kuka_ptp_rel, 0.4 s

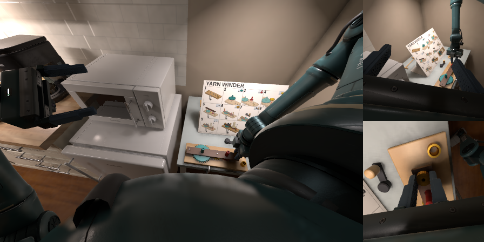R joints -42 121 -24 132 -133 26 -156, 208 -390 885, 0 0 -100, -79 62 0, 22. L joints 35 10 -1 113 97 -89 126, 413 51 1260, -2 -100 -7, -92 4 -38, 110. Torso joints 494. Base. Head -28 49. Camera 99 -36 1419, 59 -31 -75, -46 -89 0

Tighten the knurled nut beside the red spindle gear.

R: PTP_REL {A1 13.27, A2 -10.94, A3 -6.12, A4 0.05, A5 7.39, A6 10.15, A7 31.11}
R: GRIP(16.6)
L: PTP_REL {A1 -0.01, A2 0.01, A3 0.04, A4 -0.14, A5 0.04, A6 -0.03, A7 -0.12}
